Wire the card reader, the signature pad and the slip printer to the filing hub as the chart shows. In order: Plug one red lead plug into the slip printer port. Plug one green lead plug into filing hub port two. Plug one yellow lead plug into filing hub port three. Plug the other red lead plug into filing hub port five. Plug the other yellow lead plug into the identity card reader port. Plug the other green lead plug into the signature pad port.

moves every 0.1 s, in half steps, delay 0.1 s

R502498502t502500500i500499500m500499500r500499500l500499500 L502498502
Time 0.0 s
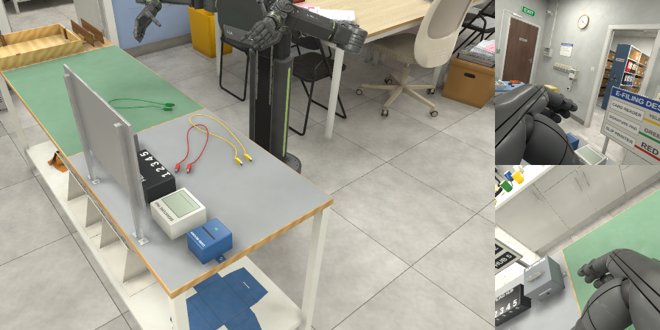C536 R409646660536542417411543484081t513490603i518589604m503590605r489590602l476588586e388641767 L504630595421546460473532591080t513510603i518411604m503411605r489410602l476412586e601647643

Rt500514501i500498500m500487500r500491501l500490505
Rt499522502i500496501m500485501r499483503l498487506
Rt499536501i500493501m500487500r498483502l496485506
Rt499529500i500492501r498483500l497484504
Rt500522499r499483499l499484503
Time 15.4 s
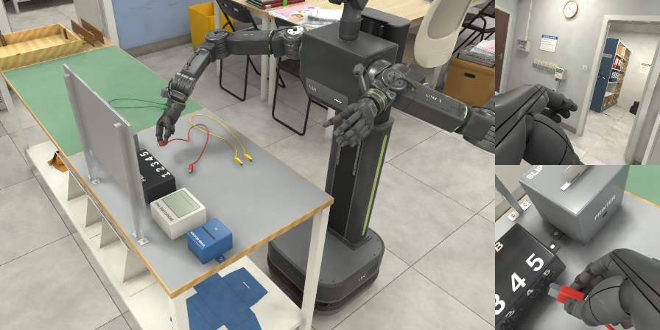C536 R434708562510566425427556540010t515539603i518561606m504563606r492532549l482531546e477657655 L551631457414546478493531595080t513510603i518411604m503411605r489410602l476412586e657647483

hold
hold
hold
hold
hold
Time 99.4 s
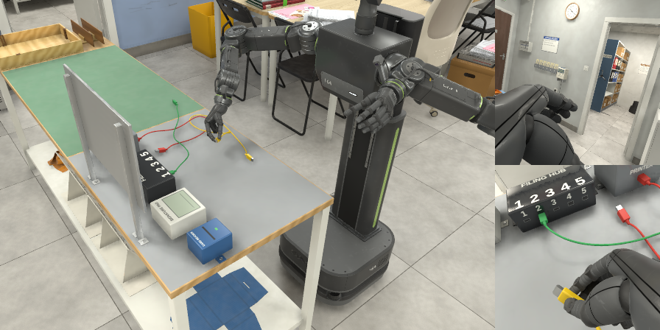C536 R479707569535566433411546499003t515540603i517556606m503554607r492532549l482531546e495660673 L566630471414546478493531595080t513510603i518411604m503411605r489410602l476412586e672647496

R463496516492526460500
R465500516490526460500
R467502515490526460500
R469504515492522464500
R474502512493518470500
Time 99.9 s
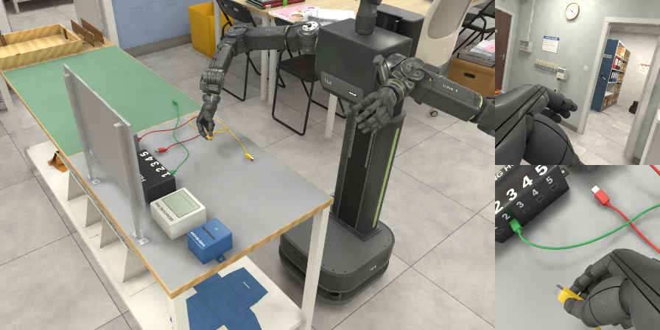C536 R472707571539550423430570510003t515540603i517556606m503554607r492532549l482531546e496660674 L566630471414546478493531595080t513510603i518411604m503411605r489410602l476412586e672647496

R482502509495514479500
R491502507498508488500
R495500503
R500498502500502498500
hold
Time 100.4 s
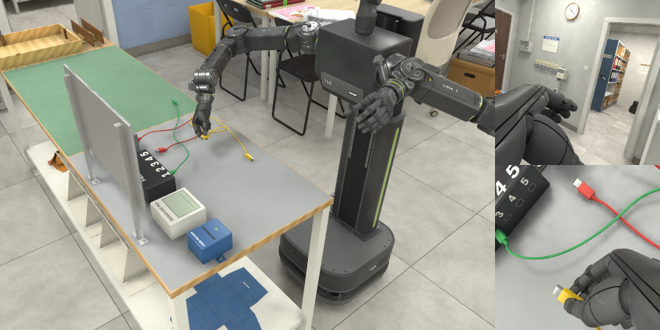C536 R468707573538542418443581514003t515540603i517556606m503554607r492532549l482531546e496660674 L566630471414546478493531595080t513510603i518411604m503411605r489410602l476412586e672647496

hold
hold
B504502500
B514509500
B527518501
B537524501
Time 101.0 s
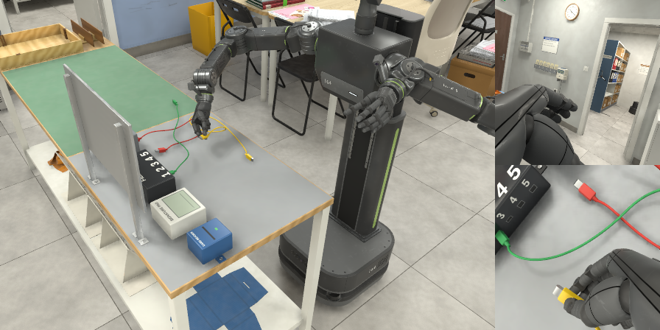C536 R467706571538541417443581514003t515540603i517556606m503554607r492532549l482531546e495660672 L566630470414546478493532594080t513510603i518411604m503411605r489410602l476412586e671647493

B540526501
B535522501
B522514500
hold
hold
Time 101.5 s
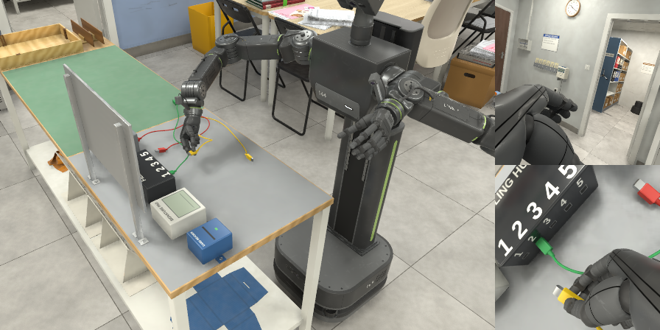C536 R459708548538542418443581515003t515540603i517556606m503554607r492532549l482531546e488660652 L558632446414547478493531595080t513510603i518411604m503411605r489410602l476412586e664648474

R503496509498500500500
R498502498
hold
hold
hold
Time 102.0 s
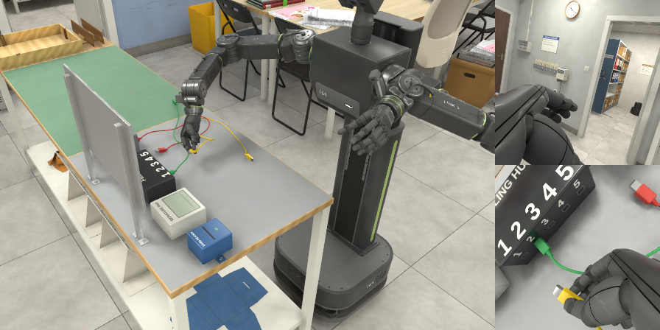C536 R460707550538542418443581514003t515540603i517556606m503554607r492532549l482531546e488660652 L558631449414546478493531595080t513510603i518411604m503411605r489410602l476412586e664647474

hold
R495502505499504494500
R487506506496508485500
R478512509494514477500
R472516512493520468500
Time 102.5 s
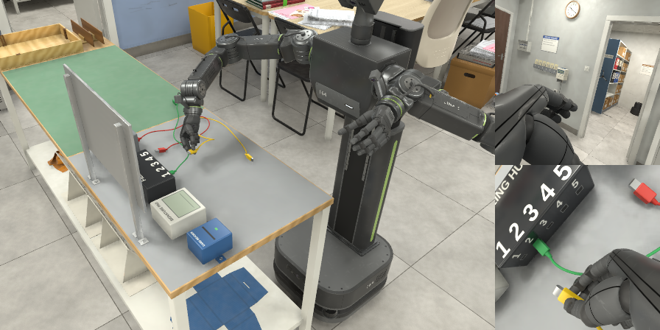C536 R459707551538540417446583515003t515540603i517556606m503554607r492532549l482531546e488661652 L559630449414546478493531595080t513510603i518411604m503411605r489410602l476412586e664647474

R469520515492524462500
R465522514492526460500
R457530505492524462500
R448538495493522466500
R450542486494516477500
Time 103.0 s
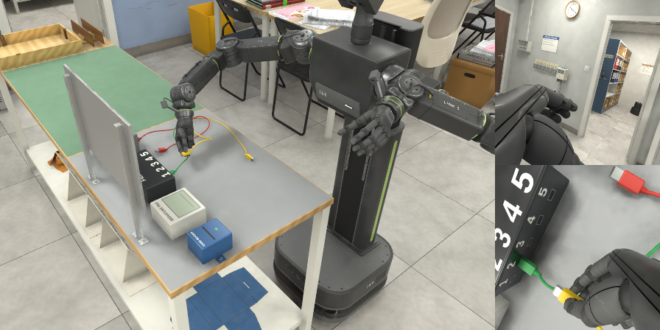C536 R452711552533526409471594517003t515540603i517556606m503554607r492532549l482531546e487664649 L559630449414546478493531595080t513510603i518411604m503411605r489410602l476412586e664647474

R459538481496510487500
R474526486
R489512492500502498500
hold
hold
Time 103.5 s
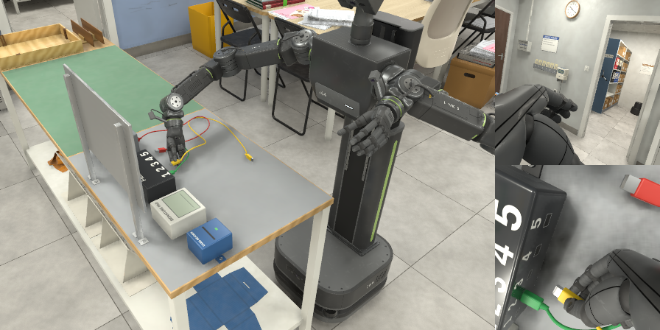C536 R443718549529520406483597516003t515540603i517556606m503554607r492532549l482531546e486669641 L558630449414546478493531595080t513510603i518411604m503411605r489410602l476412586e664647474

hold
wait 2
R489500492499496504500
R479500482499492508500
R470502475496490510500
R470502475496490510500
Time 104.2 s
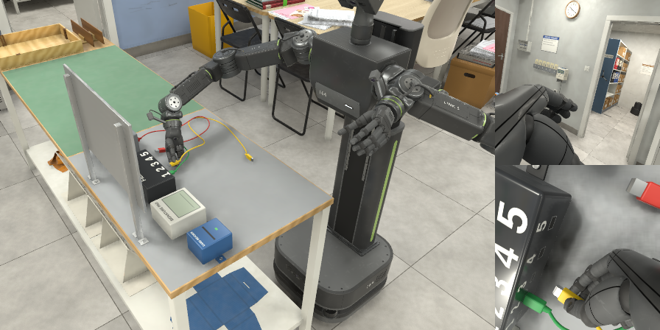C536 R442718548530520407482597515003t515540603i517556606m503554607r492532549l482531546e486670638 L559630449414546478493532595080t513510603i518411604m503411605r489410602l476412586e664647474

R477502480499492508500
R484500487
R489498492
R491498494
R493498493
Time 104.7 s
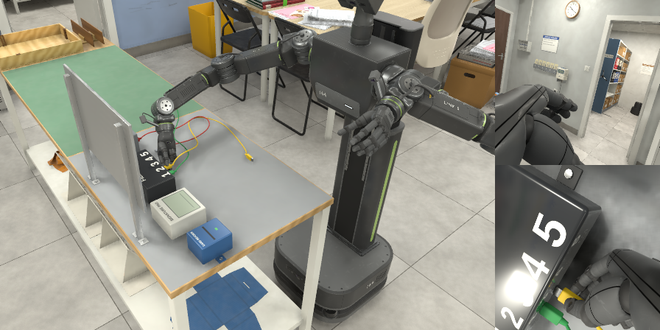C536 R437719544534521408476596513003t515540603i517556606m503554607r492532549l482531546e484671630 L559630449414546478493531595080t513510603i518411604m503411605r489410602l476412586e664647474

R493498493
R491498492
R491498492 L500500500
R491498492
R495498493
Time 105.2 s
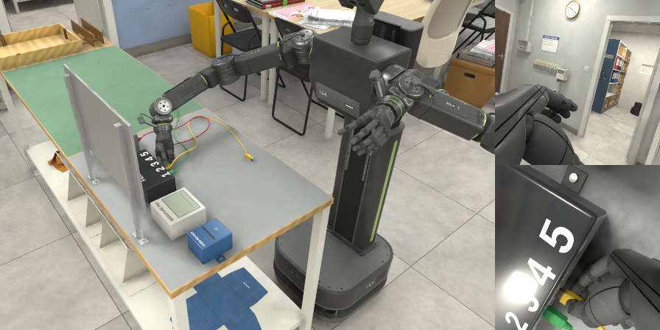C536 R435719543534521409476596514003t513540603i516556606m503554608r492532549l482531546e484671627 L559630449414546478493532595080t513510603i518411604m503411605r489410602l476412586e664647474

R498498498
R502496498498502502500
R502496500
hold
hold
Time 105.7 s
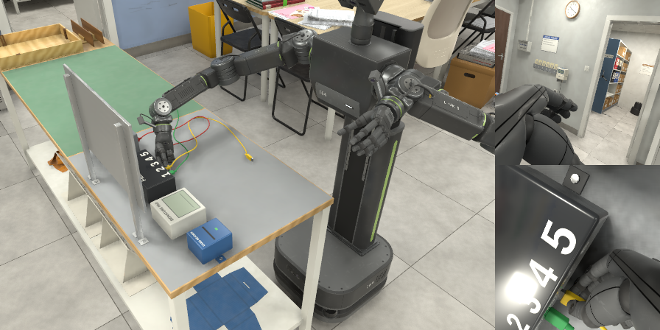C536 R435719543534521408476596513003t512540603i516556606m503555608r492532549l482531546e484671627 L558630449414546478493531595080t513510603i518411604m503411605r489410602l476412586e664647474

hold
Rt502488502i500506500m500506500
Rt503480502i500509500m500509500
Rt504478502i499511500m500511500
Rt500491501i500504500m500504500
